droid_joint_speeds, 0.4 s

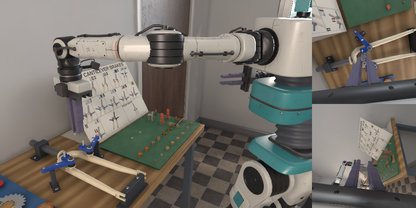R joints 32 45 -60 111 140 -27 -2, 390 51 198, 11 99 0, 0 0 -100, 22. L joints 77 109 -84 66 97 -86 -100, 180 756 153, 0 -1 -100, -85 -53 0, 13. Torso joints 385. Base. Camera -550 754 513, 87 -32 -37, -34 -94 1

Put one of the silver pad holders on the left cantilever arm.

[0.00, 0.00, 0.00, 0.00, 0.00, 0.00, 0.00, 0.83, 0.01, -0.14, -0.23, -0.59, 0.17, 0.13, -0.14, 1.00, 0.000, 0.000, 0.000, 0.000]
